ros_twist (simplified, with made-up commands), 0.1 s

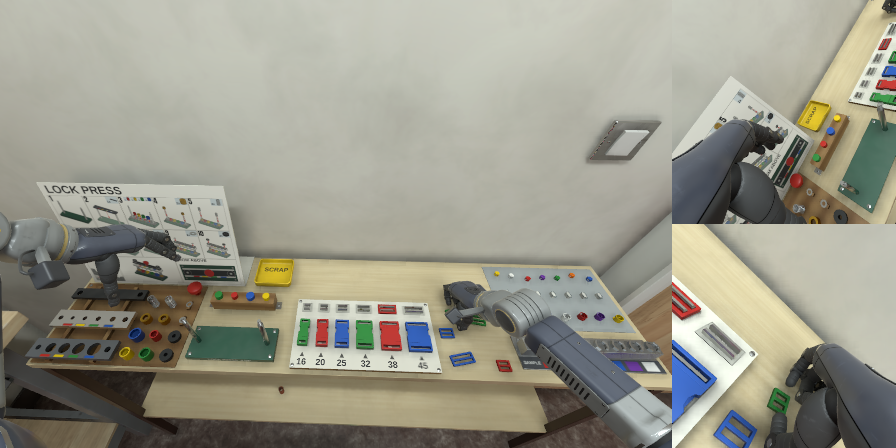R 494 -273 807, 0 1 -100, 98 18 0, 19, tips 17 23 106, 17 71 108, 6 43 74, -10 40 66, -22 39 59. L 408 366 1044, 0 0 -100, -87 50 0, 96, tips 15 12 123, 21 -106 124, 4 -106 125, -13 -107 122, -28 -104 102. Base. Camera 115 4 1481, 71 3 -70, 5 -100 0

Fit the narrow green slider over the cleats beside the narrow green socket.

right_twist: {linear: {x: 0.001, y: -0.003, z: -0.033}, angular: {x: 0.00, y: 0.00, z: 0.00}}
right_gripper: {position: 0.019}
right_thumb: {thumb_x: 0.000, thumb_y: 0.000, thumb_z: 0.000}
right_index: {index_x: 0.000, index_y: 0.000, index_z: 0.000}
right_middle: {middle_x: 0.000, middle_y: 0.000, middle_z: 0.000}
right_ring: {ring_x: 0.000, ring_y: 0.000, ring_z: 0.000}
right_little: {little_x: 0.000, little_y: 0.000, little_z: 0.000}
left_twist: {linear: {x: 0.000, y: 0.000, z: 0.000}, angular: {x: 0.00, y: 0.00, z: 0.00}}
left_gripper: {position: 0.096}
left_thumb: {thumb_x: 0.000, thumb_y: 0.000, thumb_z: 0.000}
left_index: {index_x: 0.000, index_y: 0.000, index_z: 0.000}
left_middle: {middle_x: 0.000, middle_y: 0.000, middle_z: 0.000}
left_ring: {ring_x: 0.000, ring_y: 0.000, ring_z: 0.000}
left_little: {little_x: 0.000, little_y: 0.000, little_z: 0.000}
cmd_vel: {linear: {x: 0.000, y: 0.000}, angular: {z: 0.00}}
